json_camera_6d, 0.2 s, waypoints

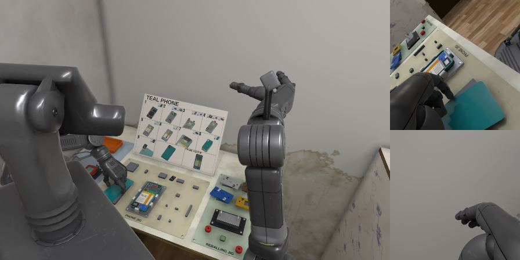R 145 -112 600, -32 -52 79, 95 -22 24, 96, tips 15 -12 123, 21 106 124, 4 106 125, -13 107 122, -28 104 102. L -327 241 1071, -5 84 54, -86 -31 40, 40, tips 15 -9 117, 15 -85 118, 6 -43 74, -10 -40 66, -22 -39 60. Base. Camera 814, 5 -84 -54
{"right": {"position": [0.145, -0.112, 0.600], "rotation": [-0.049, -0.824, -0.564, 0.945, -0.221, 0.241], "gripper": 0.096, "thumb": [0.015, -0.012, 0.123], "index": [0.021, 0.106, 0.124], "middle": [0.004, 0.106, 0.125], "ring": [-0.013, 0.107, 0.122], "little": [-0.028, 0.104, 0.102]}, "left": {"position": [-0.327, 0.241, 1.071], "rotation": [-0.499, 0.447, -0.743, -0.865, -0.309, 0.395], "gripper": 0.040, "thumb": [0.015, -0.009, 0.117], "index": [0.015, -0.085, 0.118], "middle": [0.006, -0.043, 0.074], "ring": [-0.010, -0.040, 0.066], "little": [-0.022, -0.039, 0.060]}, "base": [0.000, 0.000, 0.000]}

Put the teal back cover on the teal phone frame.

{"right": {"position": [0.145, -0.111, 0.600], "rotation": [-0.048, -0.824, -0.564, 0.945, -0.221, 0.241], "gripper": 0.096, "thumb": [0.015, -0.012, 0.123], "index": [0.021, 0.106, 0.124], "middle": [0.004, 0.106, 0.125], "ring": [-0.013, 0.107, 0.122], "little": [-0.028, 0.104, 0.102]}, "left": {"position": [-0.327, 0.243, 1.074], "rotation": [-0.499, 0.448, -0.742, -0.865, -0.309, 0.394], "gripper": 0.040, "thumb": [0.016, -0.009, 0.116], "index": [0.015, -0.086, 0.118], "middle": [0.006, -0.044, 0.074], "ring": [-0.010, -0.040, 0.066], "little": [-0.021, -0.039, 0.060]}, "base": [0.000, 0.000, 0.000]}
